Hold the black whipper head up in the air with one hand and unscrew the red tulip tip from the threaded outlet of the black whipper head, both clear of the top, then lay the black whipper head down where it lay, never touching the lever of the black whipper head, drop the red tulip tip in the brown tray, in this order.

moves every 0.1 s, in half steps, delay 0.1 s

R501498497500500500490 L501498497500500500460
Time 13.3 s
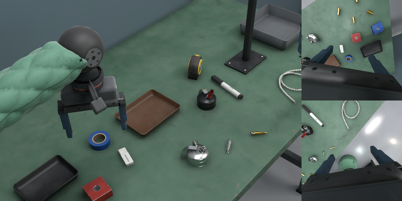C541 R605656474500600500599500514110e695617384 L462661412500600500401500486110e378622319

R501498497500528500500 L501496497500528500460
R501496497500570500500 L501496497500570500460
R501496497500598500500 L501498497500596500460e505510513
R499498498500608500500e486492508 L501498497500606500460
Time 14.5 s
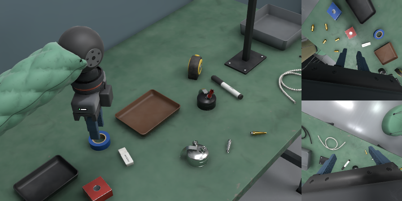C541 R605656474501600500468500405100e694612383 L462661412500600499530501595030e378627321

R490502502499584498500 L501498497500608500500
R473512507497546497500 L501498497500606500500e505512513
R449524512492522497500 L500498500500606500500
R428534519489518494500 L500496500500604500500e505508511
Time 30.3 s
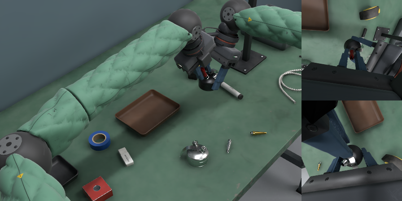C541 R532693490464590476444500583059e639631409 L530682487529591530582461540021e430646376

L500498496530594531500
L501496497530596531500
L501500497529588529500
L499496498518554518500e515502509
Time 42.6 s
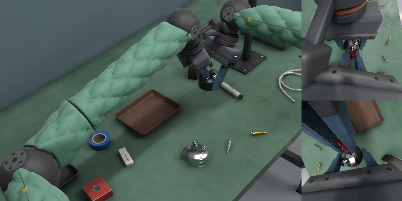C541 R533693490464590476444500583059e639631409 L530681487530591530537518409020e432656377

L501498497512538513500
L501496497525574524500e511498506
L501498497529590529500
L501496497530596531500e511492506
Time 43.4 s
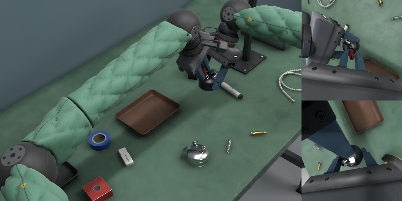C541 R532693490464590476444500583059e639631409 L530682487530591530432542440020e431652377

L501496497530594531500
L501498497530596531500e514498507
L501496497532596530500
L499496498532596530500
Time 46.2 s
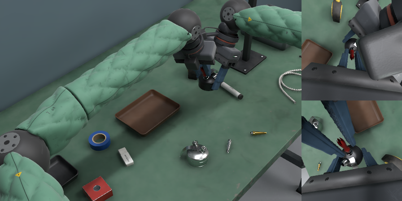C541 R532693490464590476444500583059e639631409 L530682487529591530591484462017e430644376

hold
hold
L499496498498494496500
L499496498488460486500
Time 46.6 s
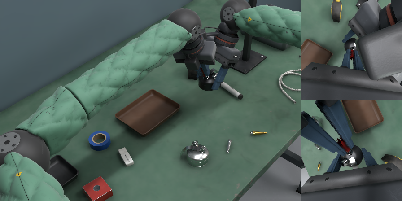C541 R532693490464590476444500583059e639631409 L530681487529591530591483463010e430644376

L499496498475426476500e516514508
L501496497471408471500
L501496497471406471500e517508510
L501498497471406471500
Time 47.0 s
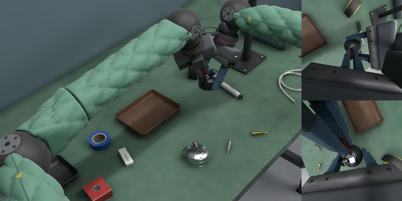C541 R532693490464590476444500583059e639631409 L530682487529591530589463526010e430645376

L499496498470404469500
L499496498470406469500e517512510
L498498496470406469500
L499496498471406471500
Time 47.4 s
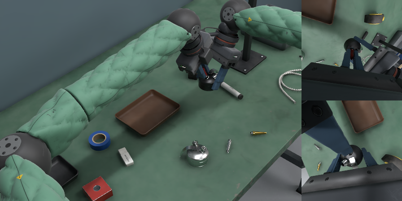C541 R532693490463590476444500583059e639631409 L530681487530591530539460583010e430646376

L499496498469406472500e519516509
L499496498468404470500
L501498497468404470500e516510508
L499498498469406472500
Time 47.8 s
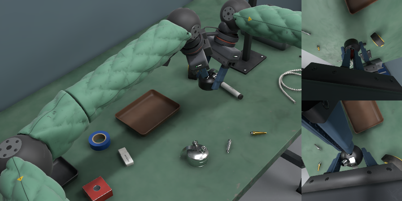C541 R532693490463590476444500583059e639631409 L530682487530591529467481592010e430648376

L499496498468404470500
L499496498470406469500
L498498496470406469500e514516507
L499496498469406472500
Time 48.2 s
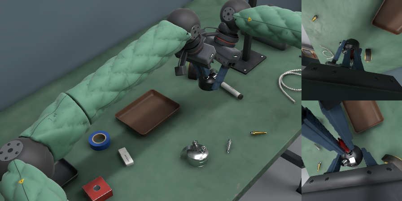C541 R532693490464590476444500583059e638631409 L530682487530591529410516541010e431650376

L499496498469404472500
L501496497470404469500e516516508
L501496497470404469500
L499496498471406471500e516512508
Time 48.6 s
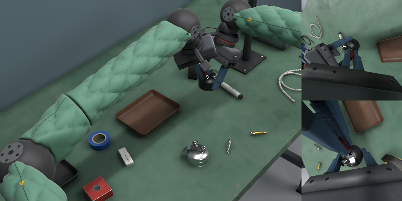C541 R532693490463590476444500583059e639631409 L530681487530591530410537478010e431651376

L499496498468406470500
L498496496468404470500
L498494496470404469500e513516505
L498494496470404469500
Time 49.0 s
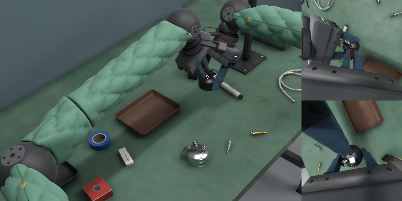C541 R532693490463590475444500583059e639631409 L530681487530591530457541419010e431653376

L498494496468404470500e516514507
L498494496468404470500
L499494498472412473500
L499494498482444483500e516506508
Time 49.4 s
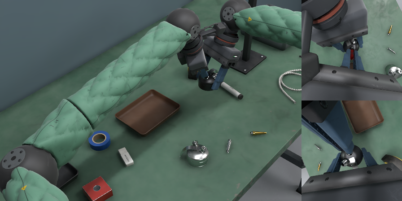C541 R532693490463590475444500583059e639631409 L530681487530591530528522406010e432656377

hold
hold
L498494496500500500500
L498494496500500500510
hold
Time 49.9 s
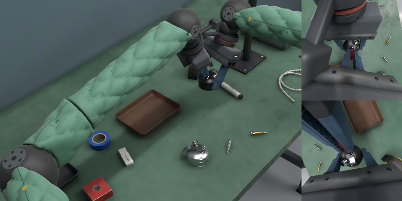C541 R532693490463590475444500583059e639631409 L530681487530591530537518409010e432655377

L499496498
L501498497
L501500497503506503500
L501500497512538514500
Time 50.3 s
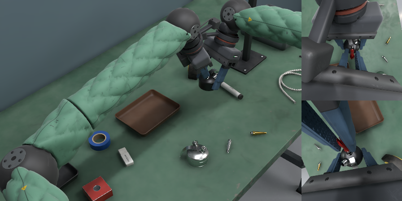C541 R533693490464590476444500583059e639631409 L530681487530591530536518409020e432655377

L501498497523574525500
L501496497529592529500e515498509
L499496498529594529500
L499496498532596530500e512494508
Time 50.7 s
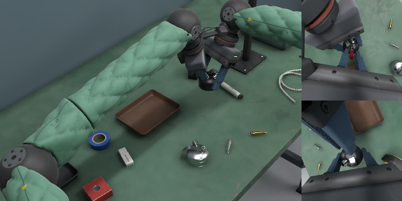C541 R532693490464590476444500583059e639631409 L530681487529591530481536409020e432654377

L501496497532596530500
L501494497532594530500
L501498497530594531500e514498507
L501498497531596533500
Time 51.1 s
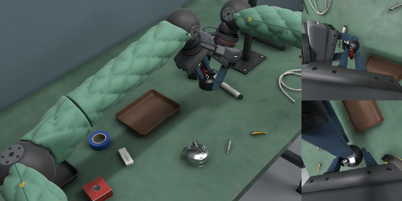C541 R532693490464590476444500583059e639631409 L530681487530591530421541454020e431651376

L499496498530594531500
L501496497530594531500e514498507
L501496497532596530500
L501494497532596530500
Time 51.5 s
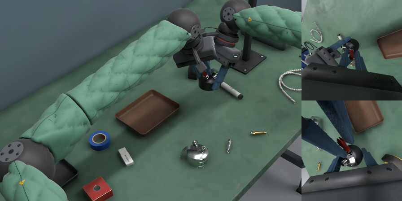C541 R532693490464590476444500583059e639631409 L530681487529591529406522526020e431649376

L498498496530594531500e514502507
L499498498531594533500
L499496498533596532500
L501496497530594531500e514500507
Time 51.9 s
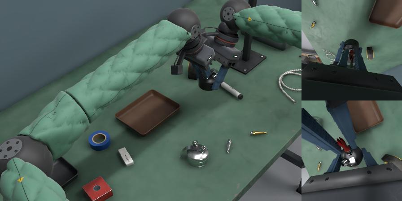C541 R532693490464590476444500583059e639631409 L530681487529591529445491583020e431648376

L501496497530594531500
L501496497529592529500
L501496497530594531500e514500507
L499496498532594530500
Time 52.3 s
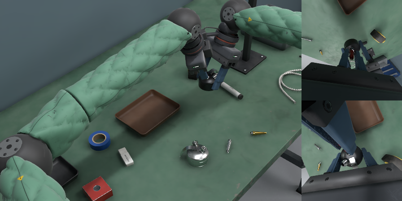C541 R532693490464590476444500583059e639631409 L530681487529591529515466593020e430646376

L501496497532596530500
L501498497530594531500e514502507
L501496497530594531500
L499494498532594530500
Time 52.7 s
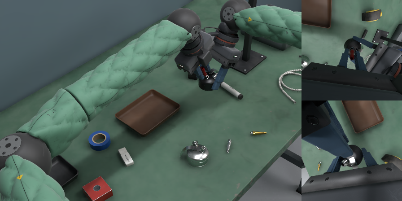C541 R532693490464590476444500583059e639632409 L530681487529591530577460549020e430645376

L501496497532594530500e515504509
L501498497530594531500
L501496497529588529500
L501498497518558518500
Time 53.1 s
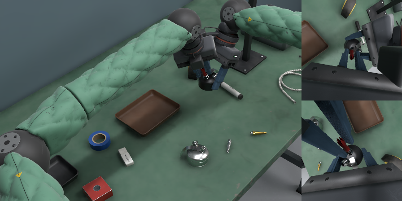C541 R532693490464590476444500583059e639631409 L530681487529591530595477478020e430644376

L499496498
hold
hold
L500496496500500500480
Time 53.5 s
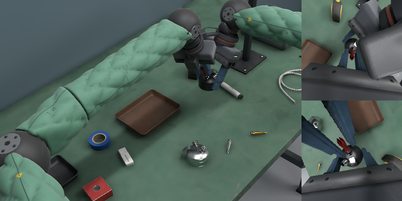C541 R532693490464590476444500583059e639631409 L530681487529591530591483462020e430644376

hold
hold
hold
L501498497499494498500
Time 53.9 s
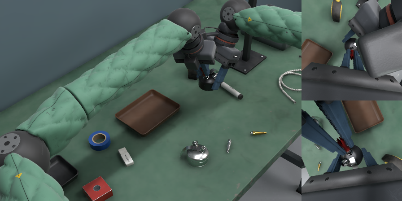C541 R532693490464590476444500583059e638631409 L530681487529591530591484462011e430644376

L501496497488460487500e514506507
L499496498477424475500
L499496498471410471500
L499500498470406469500e517514510
